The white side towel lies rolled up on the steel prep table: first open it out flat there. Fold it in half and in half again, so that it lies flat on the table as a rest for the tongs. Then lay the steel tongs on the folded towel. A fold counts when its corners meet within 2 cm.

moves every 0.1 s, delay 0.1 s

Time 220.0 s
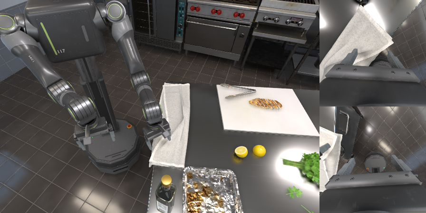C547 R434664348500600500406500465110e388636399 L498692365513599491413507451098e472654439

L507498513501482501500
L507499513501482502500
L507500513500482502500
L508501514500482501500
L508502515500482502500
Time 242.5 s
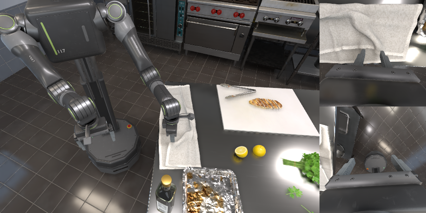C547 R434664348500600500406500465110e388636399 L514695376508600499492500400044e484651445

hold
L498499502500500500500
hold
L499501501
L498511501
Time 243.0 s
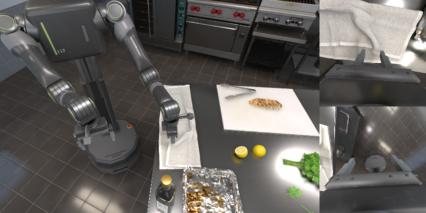C547 R434664348500600500406500465110e388636399 L513695374509600500501500400044e483650443

L496522501500499500500
L495527501500498500500
L496524501
L497514501
L498504501
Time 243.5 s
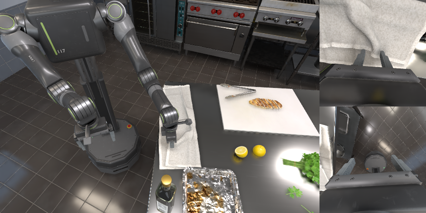C547 R434664348500600500406500465110e388636399 L512706374508600501503500400044e481652443

hold
L499498501499500500490
L499498501499500500490
L499499501500500500490
hold
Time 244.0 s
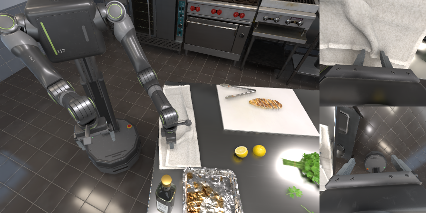C547 R434664348500600500406500465110e388636399 L512707374508600500503499400044e480652443

L498498500500500500490
L498498501500500500490
L498499501500500500490
L499499501500500500490
L499499501500500500490
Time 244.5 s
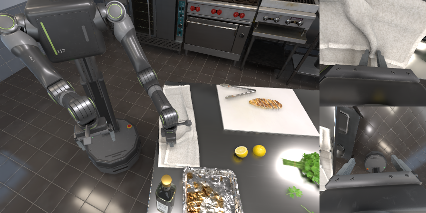C547 R434664348500600500406500465110e388636399 L512707374508600500503500400024e480652443

L499498501500500499493
L499499501500500499493
L498499501
hold
hold
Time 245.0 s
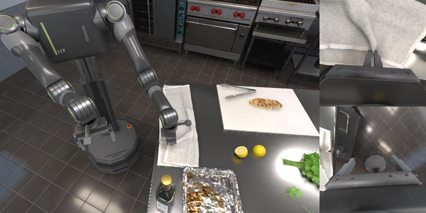C547 R434664348500600500406500465110e388636399 L512707374509600500503500400007e480652443

hold
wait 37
L498492501
L497484500
L496481500500499500500
L496483500
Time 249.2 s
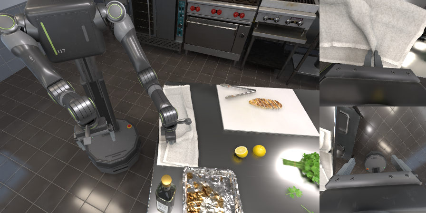C547 R434664348500600500406500465110e388636399 L512703374509600500503500400007e481652443

L497489500
hold
hold
hold
hold
L500506500
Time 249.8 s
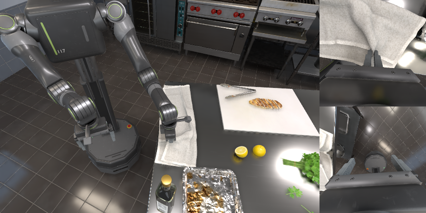C547 R434664348500600500406500465110e388636399 L511700374509600500504500400007e481652443

L501513498500501500500
L501515497
L501514498500500500517
L500508500
hold
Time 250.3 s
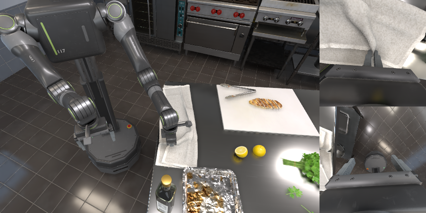C547 R434664348500600500406500465110e388636399 L512707372508600501503500400007e480651441

hold
L499499501
hold
L499496501
L499483501
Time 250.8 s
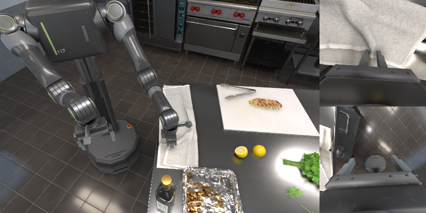C547 R434664348500600500406500465110e388636399 L513707372508600500503500400024e480651441

L499471501
L498477501
hold
hold
hold
hold
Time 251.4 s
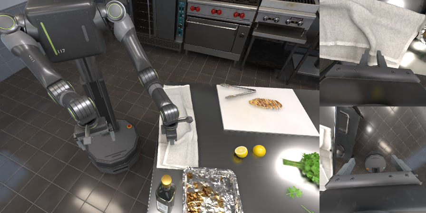C547 R434664348500600500406500465110e388636399 L512699372508600500503500400024e482650441

hold
hold
L498498501
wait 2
L499502506500500499500
L499505511
L499509509
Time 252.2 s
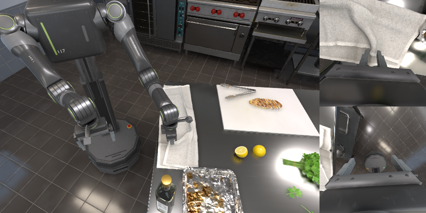C547 R434664348500600500406500465110e388636399 L512700374509600500503500400024e482651442

L499511505
L499507502
hold
hold
L498499501500500500476
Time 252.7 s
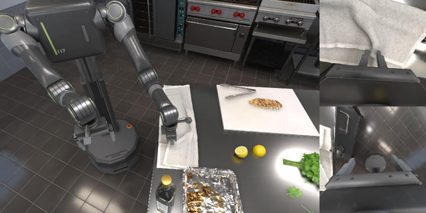C547 R434664348500600500406500465110e388636399 L513704375509600500503500400024e481652444

hold
hold
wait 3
L499498501
hold
hold
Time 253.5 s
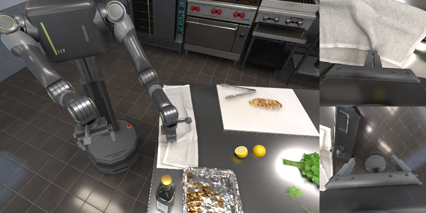C547 R434664348500600500406500465110e388636399 L513704375509600501503500400004e481652444

hold
L496488499
L493477496
L489476496
L485480497
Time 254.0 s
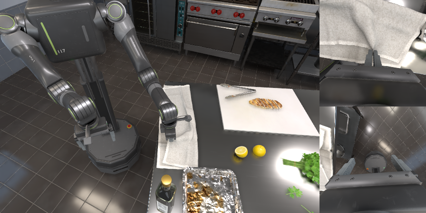C547 R434664348500600500406500465110e388636399 L511698374509600500503500400004e481652443

L481485497
L478489497
L477492498
L478493499
L486495500
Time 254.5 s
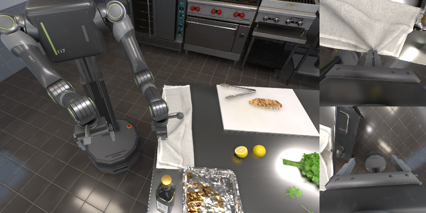C547 R434664348500600500406500465110e388636399 L501691372509600501503500400004e476653441

hold
hold
L500499501499500500500
hold
hold
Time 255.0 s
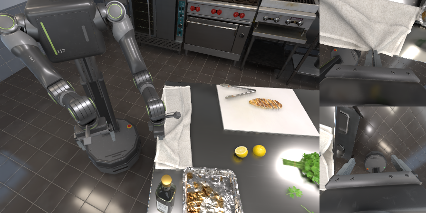C547 R434664348500600500406500465110e388636399 L499691372509600500503500400004e474654441

hold
hold
hold
L494510501500502500500
L489520501500503500500
L489522501500502500500
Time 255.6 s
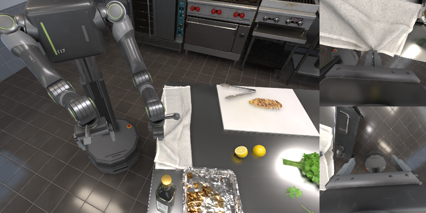C547 R434664348500600500406500465110e388636399 L497694372509600500501500400004e473655441

L493521501
L496520501
L497518501
L497510501
L498503501
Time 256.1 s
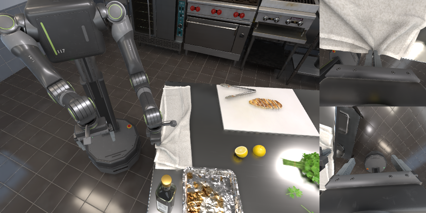C547 R434664348500600500406500465110e388636399 L495705372509600500500500400004e469657443

hold
hold
L499498501500501500524
hold
hold
hold
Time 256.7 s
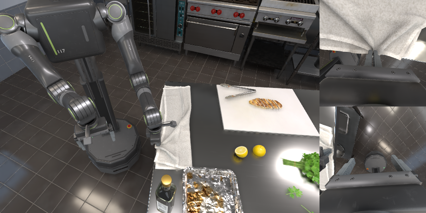C547 R434664348500600500406500465110e388636399 L495706372508600500499500400004e469657443

hold
hold
L499496501
L500482499
L501469493500501499500
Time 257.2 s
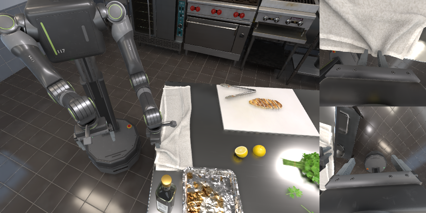C547 R434664348500600500406500465110e388636399 L495705372508600500499500400028e469657443

L501474478500504499500
L501487464500507500500
L501495456500509500500
L501498457500509500500
L500499474
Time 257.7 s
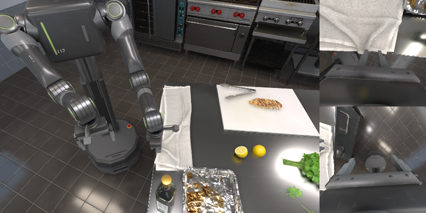C547 R434664348500600500406500465110e388636399 L496696358509600499490500400028e471645429

hold
hold
hold
hold
hold
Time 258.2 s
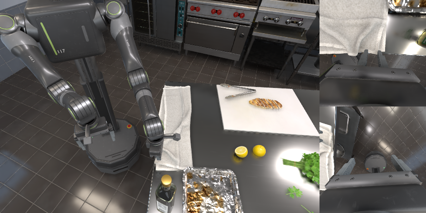C547 R434664349500600500406500465110e388636399 L497696351509600499486500401028e471639423

L498510496499506496500
L497522493498511493500
L497523495498511493500
L498518497499508494500
L498513499499505497500
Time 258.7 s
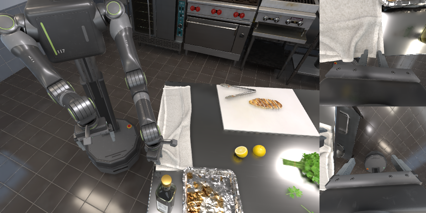C547 R434664348500600500406500465110e388636399 L497704348516599495474500403028e468639421

L498508501
L498503502500500500500
hold
hold
L498499503500500500490
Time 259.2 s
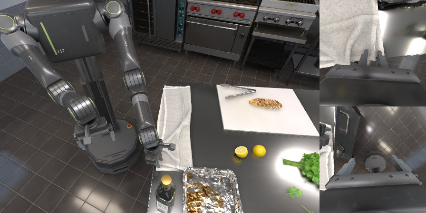C547 R434664349500600500406500465110e388636399 L497708347518598494470500405028e467637420

L498499503500500500490
L498499503500500500490
hold
hold
L498499503500500500491
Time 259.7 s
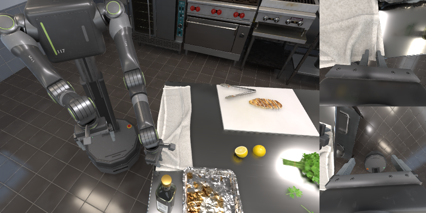C547 R434664348500600500406500465110e388636399 L497708347518598495470500405018e467637420

L498499503500500500491
L498499502499500500495
hold
hold
hold
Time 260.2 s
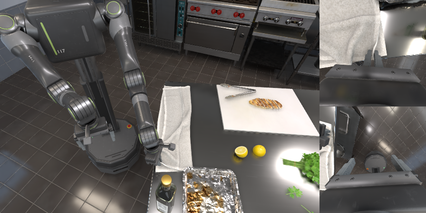C547 R434664348500600500406500465110e388636399 L497708347518598494470500405005e467638420

hold
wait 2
L499491498496500500500
L500484493492501501500
L501488488490501502500
L500496486491501503500
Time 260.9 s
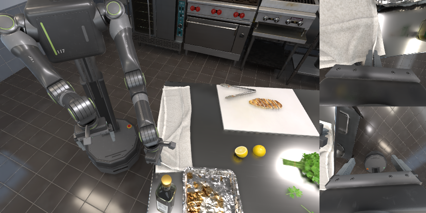C547 R434665348500600500406500465110e388636399 L497705345518598488469494405003e467640423

L500504491494501502500
L500508497
hold
L498500502
hold
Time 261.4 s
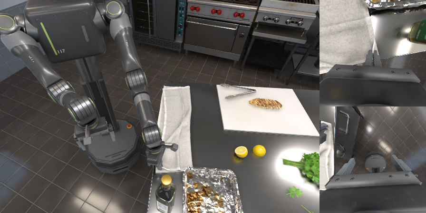C547 R434664348500600500406500465110e388636399 L498707340515597479468485406003e469638421

hold
L498498502
hold
L498498502500500500524
hold
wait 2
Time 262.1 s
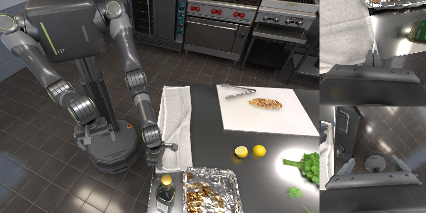C547 R434664348500600500406500465110e388636399 L498707340515597480468485406005e469638421

hold
hold
L499489505
L499472511
L501467523501500500500
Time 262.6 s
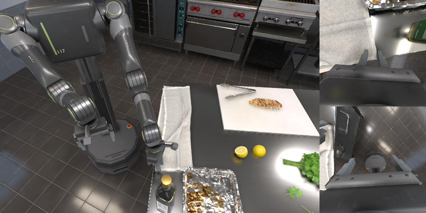C547 R434665348500600500406500465110e388636399 L498704341515597480468485406027e469639422

L503478540503498500500
L504489551504496501500
L505494555505495502500
L506496555505495502500
L506496555505495502500
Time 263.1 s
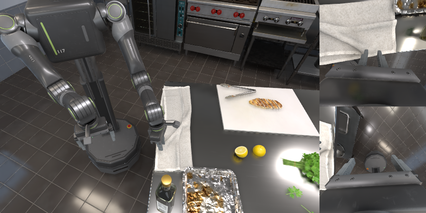C547 R434664349500600500406500465110e388636399 L500695365514598486474490404027e472655440

L505496555505495502500
L505495555505495502500
L506495555505495502500
L506496555505495501500
L504497544504496501500
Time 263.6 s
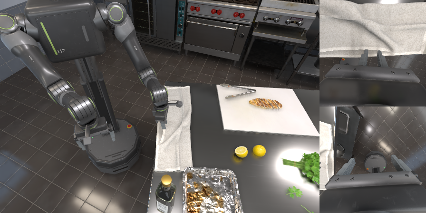C547 R434664348500600500406500465110e388636399 L504693395511599495483497402027e478663462

L501498523
hold
L499499500501500500500
hold
L499499501501508500500
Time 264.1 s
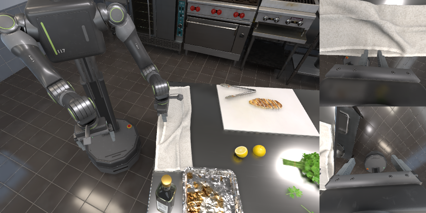C547 R434665348500600500406500465110e387636399 L505692403511599498485500401027e482664471

L499499501503525500500
L499499501504537499500
L499499501504541499500
L498499500504542499500
L498499500505542499500
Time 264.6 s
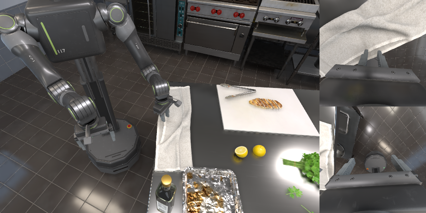C547 R434664349500600500406500465110e388636399 L505692404511599498435506425027e482664471

L499499501505542499500
L499499501504542500500
L499502503502537501500
L499510509499526504500
L499516513496518508500
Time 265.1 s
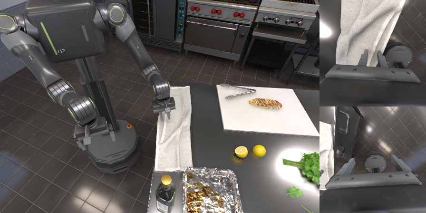C547 R434664348500600500406500465110e387636399 L505693404508600497401508489027e483664472

L500517514495515509500
L500513512496512507500
L499506506
L498501501499501501500
hold
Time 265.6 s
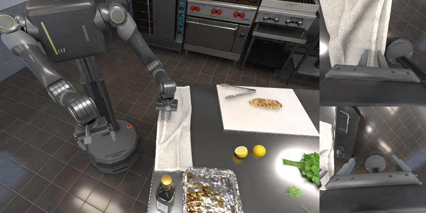C547 R434664349500600500406500465110e387636399 L505700410496599491401497510027e487662483

hold
L499507501
L500515501
L499514501
L499509500
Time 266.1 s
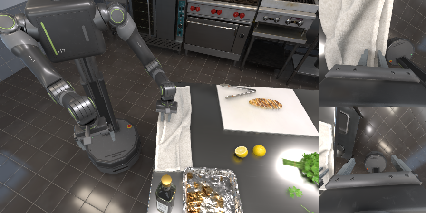C547 R434664349500600500406500465110e387636399 L505705409495599490401496510027e486663484

L499507500
L498505501
L498502501
hold
L499500501500500500473
hold
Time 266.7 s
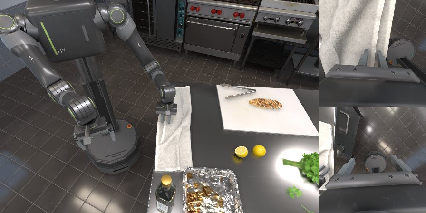C547 R434664348500600500406500465110e387636399 L505708409495599490401496510027e484664484

hold
hold
hold
hold
L499500500
hold
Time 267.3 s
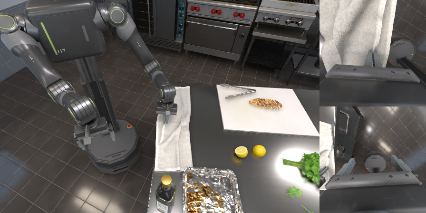C547 R434664348500600500406500465110e387636399 L505708409496599490401496510004e484664484

L499499500
L502499500
L506500500
L506500500
L504499500
hold
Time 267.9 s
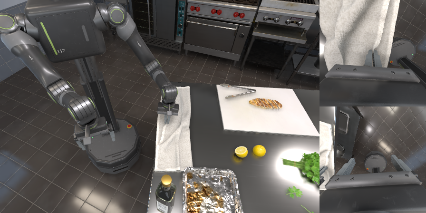C547 R434664348500600500406500465110e387636399 L507708409495599490401496510004e486663483

hold
hold
L496486502
L492474504
L485477506
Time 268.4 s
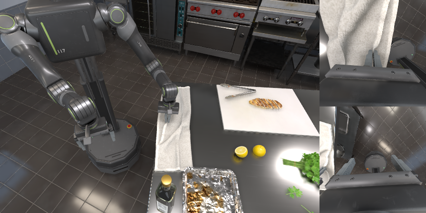C547 R434664348500600500406500465110e387636399 L507704409496599490401497509004e487663484

L480487509500500500500
L480499509
L484509507
L491516505
L496518503
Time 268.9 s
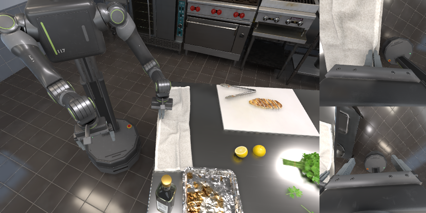C547 R434664349500600500406500465110e387636399 L499702413496599490401497509004e483665487

L499511501
hold
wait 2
L499499501500500500523
hold
hold
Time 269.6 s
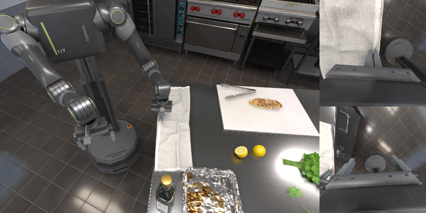C547 R434664348500600500406500465110e387636399 L499707414496599490401496509004e480666488

hold
hold
hold
L499490503499497499500
L501473507499492499500
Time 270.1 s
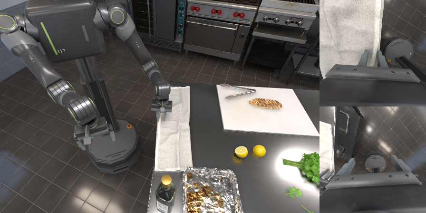C547 R434664348500600500406500465110e387636399 L499707414495599490401496509027e481666488

L502469513500487500500
L503479518500484500500
L503489522500483500500
L503492523500483500500
L503493524500482499500
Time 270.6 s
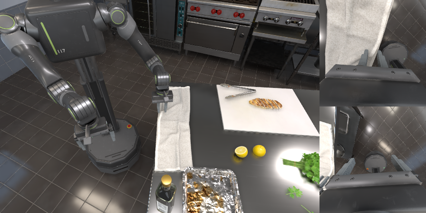C547 R434664348500600500406500465110e387636399 L501696421499599489401497485027e487662496

L504493524501482499500
L504493525501483500500
L504493525500483500500
L503494525500482499500
L503495525500482499500
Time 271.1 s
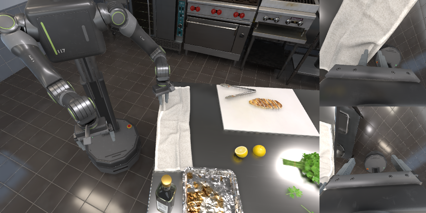C547 R434664348500600500406500465110e387636398 L503692434504599490412498453027e493656511

L503496525500483500500
L504497525501483500500
L504498525501482499500
L503499526500482499500
L503501527500482500500
